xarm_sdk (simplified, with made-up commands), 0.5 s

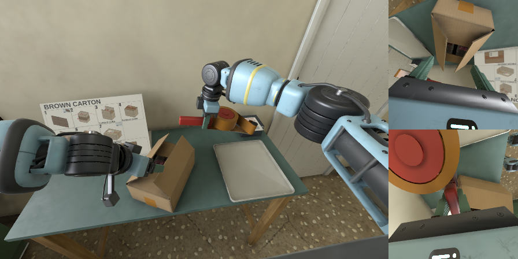R 610 -127 223, 4 14 -99, -100 3 -4, 22. L 438 87 224, 50 -29 -81, 48 88 -1, 90. Base. Head -9 40. Camera 113 -12 621, 76 -11 -64, -15 -99 0
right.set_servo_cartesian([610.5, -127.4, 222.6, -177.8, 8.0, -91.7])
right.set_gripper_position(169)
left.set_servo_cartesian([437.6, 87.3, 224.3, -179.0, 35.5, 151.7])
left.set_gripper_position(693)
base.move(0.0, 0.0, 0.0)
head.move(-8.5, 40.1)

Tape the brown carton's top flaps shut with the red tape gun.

right.set_servo_cartesian([632.5, -123.6, 272.3, -172.1, 34.4, -96.0])
right.set_gripper_position(1)
left.set_servo_cartesian([437.1, 86.5, 224.2, -179.0, 35.5, 151.6])
base.move(0.1, 0.0, 0.0)
